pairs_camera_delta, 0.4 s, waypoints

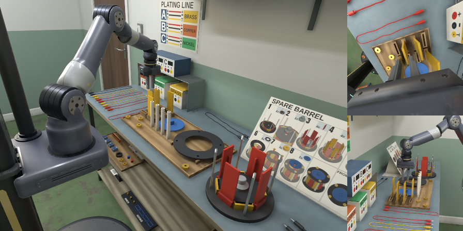R -133 -168 1256, -4 89 45, 80 -24 55, 22. Base. Camera 605, 4 -89 -45

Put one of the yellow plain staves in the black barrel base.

position x=-2 y=+2 z=+5 rotation rx=+0.2 ry=-0.6 rz=-0.3 | base forward=+0 left=+0 turn_left=+0.0
